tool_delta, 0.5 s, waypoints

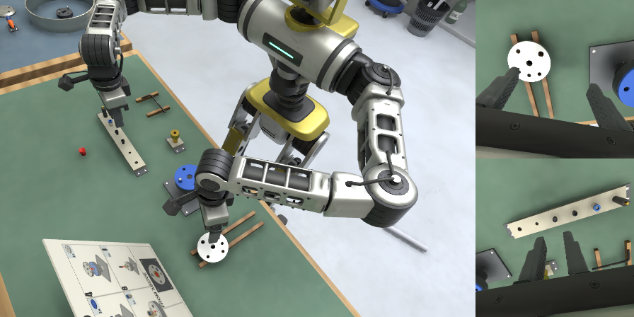R -232 634 550, 0 100 0, -53 0 85, 24. L 23 661 296, 0 100 1, -28 -1 96, 92. Base. Camera 756, 11 81 58, 99 -14 0

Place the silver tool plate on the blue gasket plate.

R500500500 L494455540501500504500
